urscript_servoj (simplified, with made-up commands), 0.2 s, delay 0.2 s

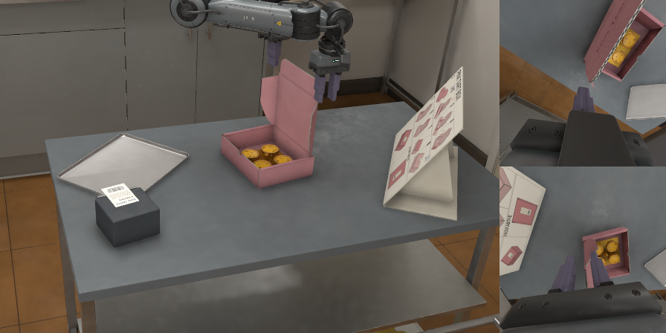R joints 15 -7 -15 79 -26 -96 -102, 487 -69 256, 0 0 -100, -59 -81 0, 30. L joints -7 16 -50 114 31 -99 6, 268 62 256, 0 0 -100, -27 -96 0, 0. Torso joints 739. Base. Camera 1051 -1632 1006, -38 77 -51, 88 47 6
right: servoj([0.2613, -0.1143, -0.2599, 1.3729, -0.4598, -1.6674, -1.7743])
right: rq_move(173)
left: servoj([-0.1175, 0.2720, -0.8789, 1.9822, 0.5400, -1.7212, 0.1029])
left: rq_move(255)
set_torso([0.739])
set_base([0.000, 0.000, 0.0000])

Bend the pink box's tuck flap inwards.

right: servoj([0.2651, -0.1171, -0.2599, 1.3664, -0.4864, -1.6666, -1.8052])
left: servoj([-0.1181, 0.2721, -0.8784, 1.9823, 0.5400, -1.7210, 0.1016])
left: rq_move(252)
